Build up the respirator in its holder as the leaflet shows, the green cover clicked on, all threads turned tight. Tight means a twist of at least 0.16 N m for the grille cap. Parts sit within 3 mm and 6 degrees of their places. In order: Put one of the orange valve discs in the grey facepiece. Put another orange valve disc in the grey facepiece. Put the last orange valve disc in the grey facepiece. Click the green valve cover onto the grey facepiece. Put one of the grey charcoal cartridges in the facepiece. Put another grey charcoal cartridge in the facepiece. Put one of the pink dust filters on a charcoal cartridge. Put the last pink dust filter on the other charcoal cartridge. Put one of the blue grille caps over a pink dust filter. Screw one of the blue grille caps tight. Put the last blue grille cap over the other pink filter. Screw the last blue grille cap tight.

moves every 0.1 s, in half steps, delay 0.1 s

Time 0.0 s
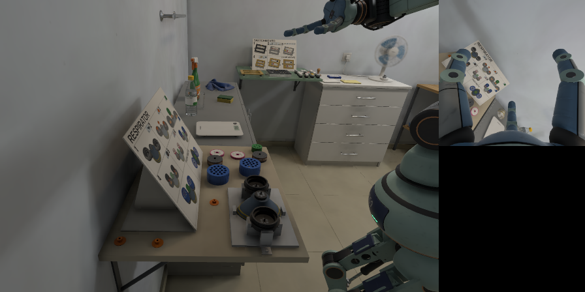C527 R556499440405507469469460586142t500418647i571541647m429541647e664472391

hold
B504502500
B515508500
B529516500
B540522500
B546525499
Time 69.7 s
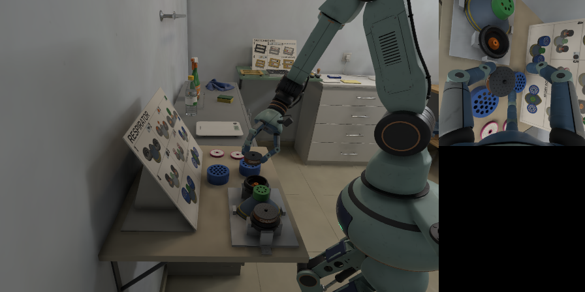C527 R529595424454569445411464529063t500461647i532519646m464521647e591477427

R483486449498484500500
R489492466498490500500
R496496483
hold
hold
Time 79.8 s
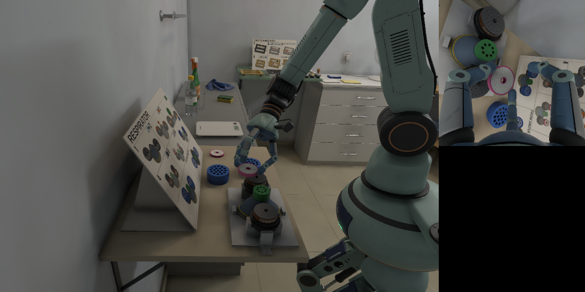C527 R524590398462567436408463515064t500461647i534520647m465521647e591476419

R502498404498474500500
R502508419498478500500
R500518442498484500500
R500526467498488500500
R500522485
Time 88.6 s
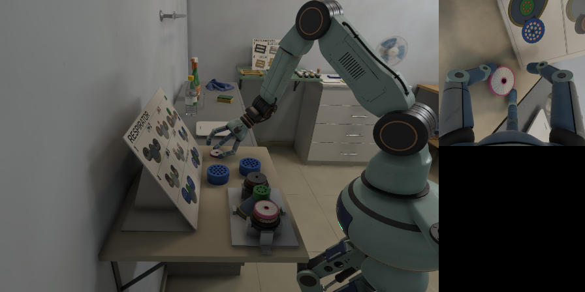C527 R501618474427565478445463574056t500463646i528516645m468522646e571501453

Rt500507499i499499500m506491499
Rt500505499i504502501m502491499
Rt500503500i505503502m501492500
Rt500502500i505503501m501493499
Ri504503501m502494499
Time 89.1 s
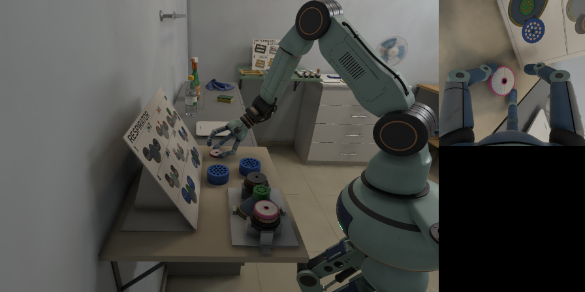C527 R501618474427565479445463574058t500463646i529517645m466522647e571501453

R499498502t500501500i504502500m502495499
R500490500i503502501m502496500
R502480493502496500500t500501500
R508472482500492500500m502497500
R516470465500488500500i501500500
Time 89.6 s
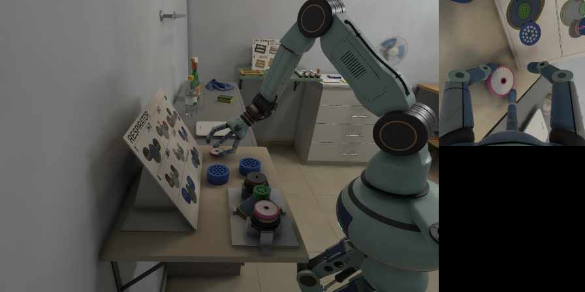C527 R501615473428565478443462573063t500461647i534520646m465521647e572499452

R523470446500482500500
R530470430500476500500
R535470419500472500500
R536472414500468500500m502498500
R535472412500466500500
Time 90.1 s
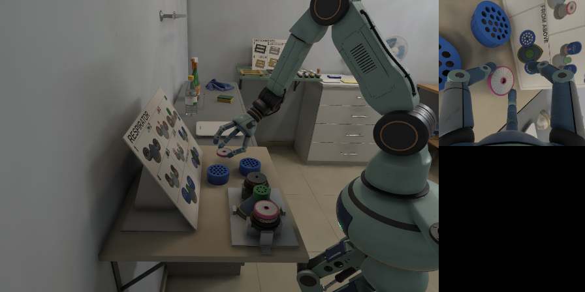C527 R509607455433565464430462560063t500461647i534519646m465521647e577491445

R537472412498466500500
R537472412498466499500
R537474412500466498500
R535474412500468500500
R533474419498472500500
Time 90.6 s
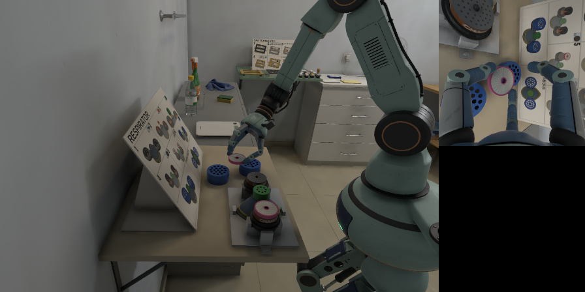C527 R519599430447565446415461536063t500461647i534519646m465521647e582483434

R530478430498476499500
R523484445500482498500
R515488461500488500500
R509492479498492500500
hold
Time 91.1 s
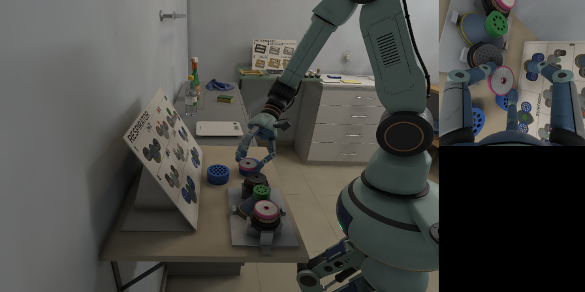C527 R526594415457565438410462521063t500461647i534519646m465521647e587479426

R500500498
hold
hold
hold
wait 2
R511498485
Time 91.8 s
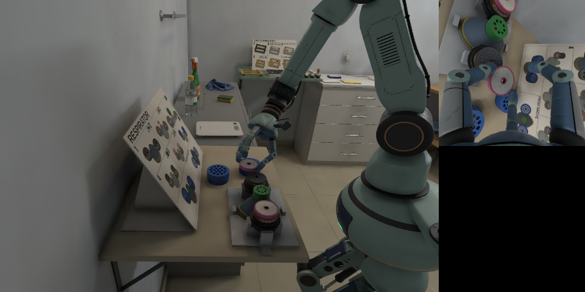C527 R526594414458565436410462521063t500461647i534519646m465521647e587479426

R521496470498500500500
R525502462
R523508467498500499500
R513510480
R506512492
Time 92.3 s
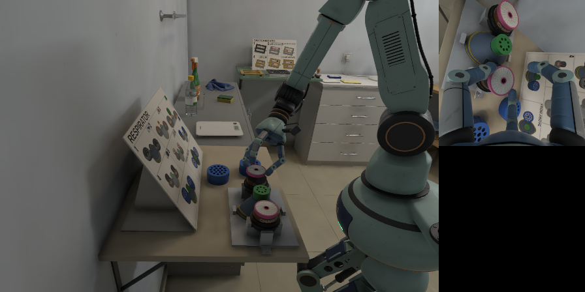C527 R531595406458564436410463522063t500461647i534519646m465521647e589477423

R501512498
R500512500
R500512500
R500512500
hold
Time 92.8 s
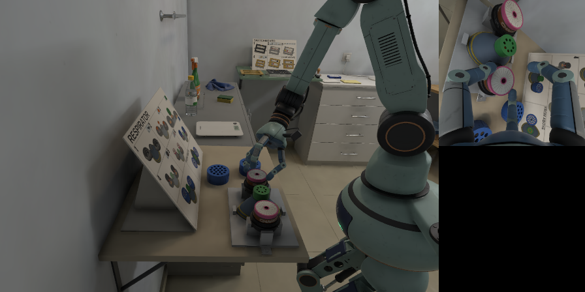C527 R531598406458564435410463521063t500461647i534519646m465521647e586478425

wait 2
Rt500501500m501499500
Rt500499500m500499500
Rt500498500i502501500m498501500
Rt500495500i504502500m496502500
Rt500495500i504502500m495502500
Ri503502500
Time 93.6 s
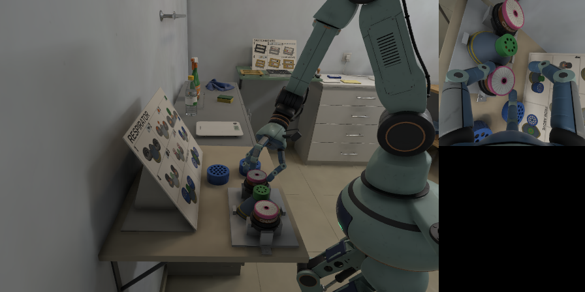C527 R531599406458564436410463521069t500458647i536521646m464523647e585479425

Rt500498500m498500500
Rm499499499
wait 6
R500482500m500499500
R497466503504500499500t500494500i506503500m495502500
R485458512514496492500
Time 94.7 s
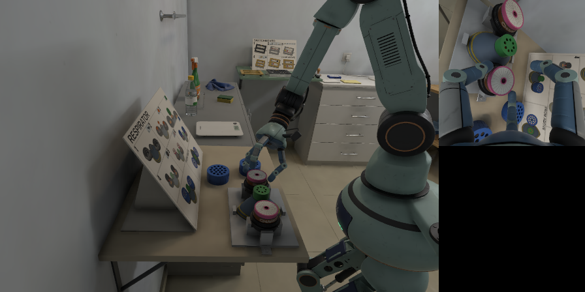C527 R531597406458564435410463521074t500455647i538522646m461523646e587478424

R469460524526492487500t500495500i505503500
R456478536531492486500
R452496539531492486500
R452506539531492484500
R454512537533492483500
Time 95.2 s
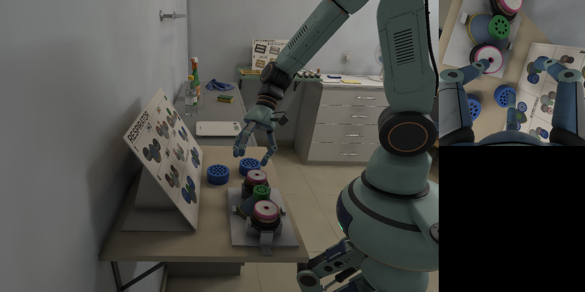C527 R523591414470581450405470508085t500449647i544525646m456525646e593475418

R455514534533492485500
R457516534533492485500
R458522536533492485500
R457526534531492486500
R459534531531492486500
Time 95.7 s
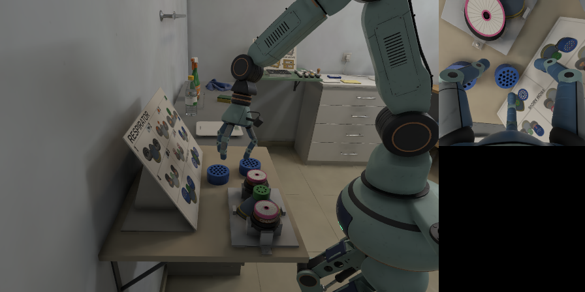C527 R510596426489597478401487491085t500449647i544525646m456525646e580481419

R464540528531492486500
R478538518524494490500
R489530507517496494500
R497518503
hold
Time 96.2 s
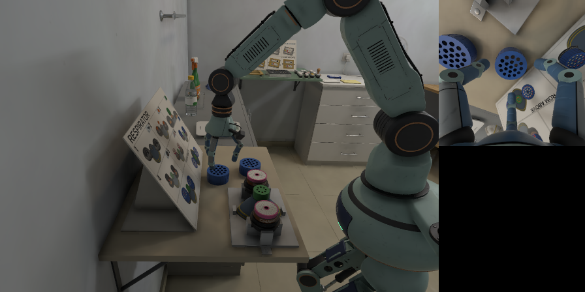C527 R504605432500600499401499484085t500449647i544525646m456525646e570487418

hold
hold
hold
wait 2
R502514500
R502530500
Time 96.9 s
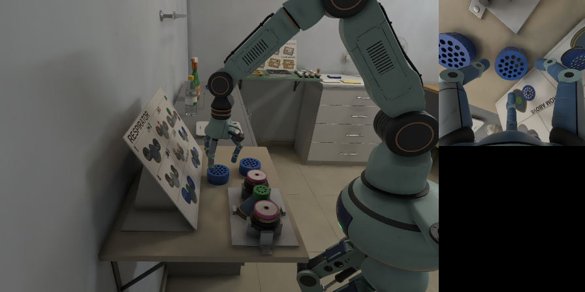C527 R504606432499600500401499484085t500449647i544525646m456525646e569487418

R502536500
R500532500
R500524500
R502516500
hold
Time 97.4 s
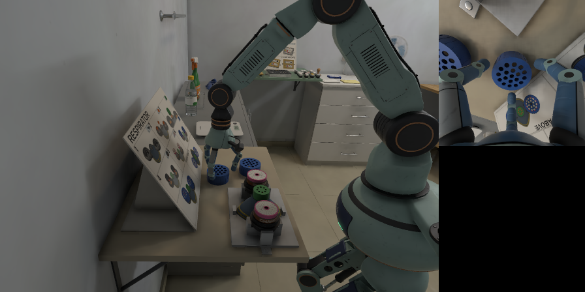C527 R504614432500600500401500484085t500449647i544525646m456525646e565490419

R500502500
hold
Rt500512500i489494500m511494500
hold
Rt500511500i490494500m510495500
Rt500504499i494497499m506497499
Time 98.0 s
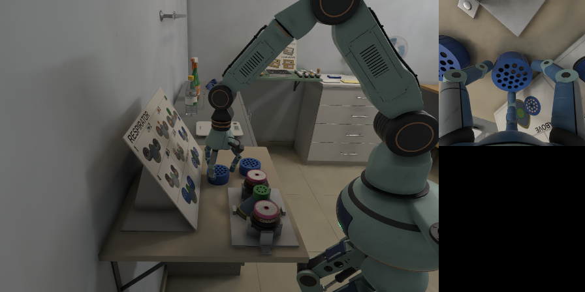C527 R504615432500600500401499484071t500457647i538522647m462522646e565491419

Rt500510497i485492496m515492496
Rt500517495i477487493m523487493
Ri477487493m523487493
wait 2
R500490500
R500480500502498500500
R501466498502494500500
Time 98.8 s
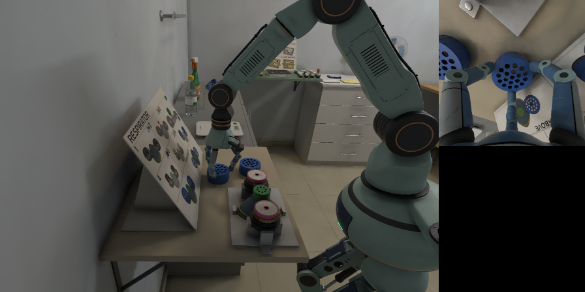C527 R504613432500600500401500483067t500459646i537521646m463521646e566490419

R503450495500486500500
R506432484500478500500
R511420470500472498500
R518422450500466498500
R524438432500462500500
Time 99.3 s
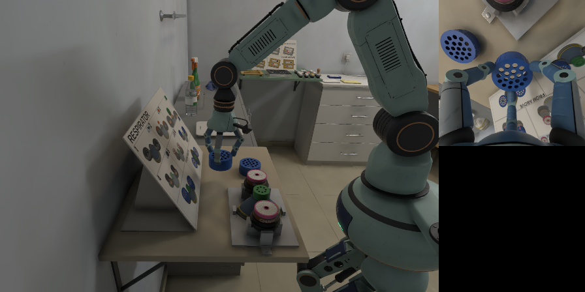C527 R506596427500600500406500465067t500459646i537521646m463521646e574483416

R527456421500462500500
R530472416500462498500
R529482414500462498500
R529488414500462498500
R531490411498462499500
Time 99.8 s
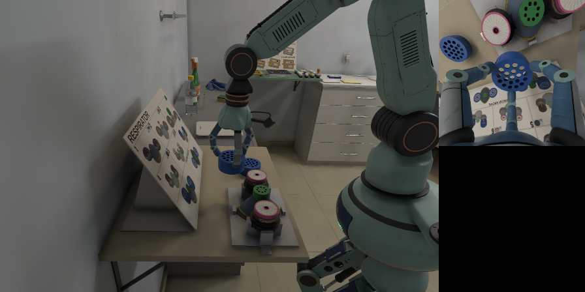C527 R514587405500600501425500434067t500459646i537521646m463521646e586477409

R532490409498462500500
R534492407498462500500
R534496407500464498500
R529506414500468498500i477489493
R525516428498474499500
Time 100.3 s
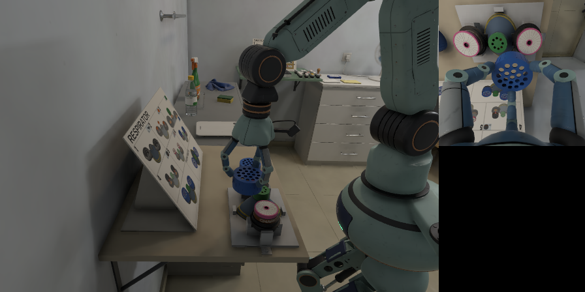C527 R522585380500600501453501412067t500459646i537521646m463521646e591474404

R517524452498482499500
R509526477498488500500
R502518493
hold
R500500500
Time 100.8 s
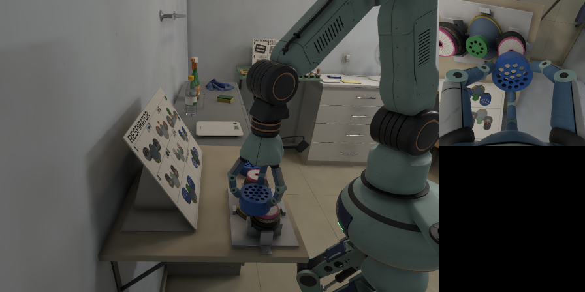C527 R526590371500600500464500407067t500459646i536521646m463521646e589475400

hold
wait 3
R517498504m524489493
R535500508
R537504509
R529508507
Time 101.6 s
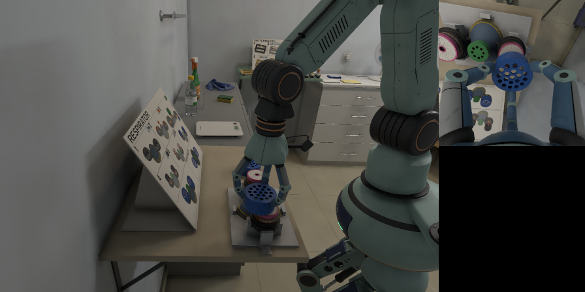C527 R529590371500600500464500407067t500459646i537521646m463521646e592474401

R516516504
R504524501
R500528500
R500528500
R500522500
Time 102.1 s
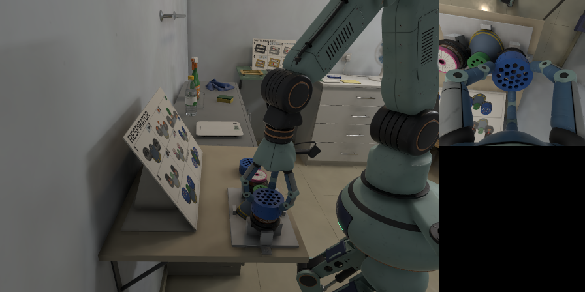C527 R533595372500600500464500407067t500459646i537521646m464521646e592474401

R500516500
R500514500
R500512500
hold
hold
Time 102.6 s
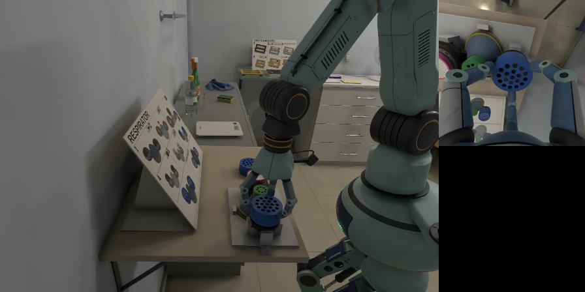C527 R533600372500600500464500407067t500459646i537521646m464521646e589476400

R500502500500542500500
R500502500500586498500
R500502500500600498500
R500502500500602500500
R500502500500600500500
